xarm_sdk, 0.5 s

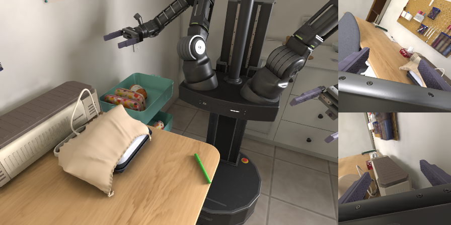R 157 -567 284, 94 -34 -7, -33 -94 8, 110. L 455 276 285, 76 -64 -7, -59 -74 32, 110. Camera 1019 138 620, -74 -35 -57, -43 91 0
right.set_servo_cartesian([156.5, -567.2, 283.6, 131.9, -84.0, 28.5])
right.set_gripper_position(850)
left.set_servo_cartesian([454.7, 276.4, 284.8, 102.4, -71.1, 38.2])
left.set_gripper_position(850)

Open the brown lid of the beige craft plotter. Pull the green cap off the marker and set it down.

right.set_servo_cartesian([171.4, -568.3, 271.3, 111.7, -75.6, 52.7])
right.set_gripper_position(765)
left.set_servo_cartesian([502.9, 254.7, 263.6, 115.7, -67.2, 32.3])
left.set_gripper_position(796)
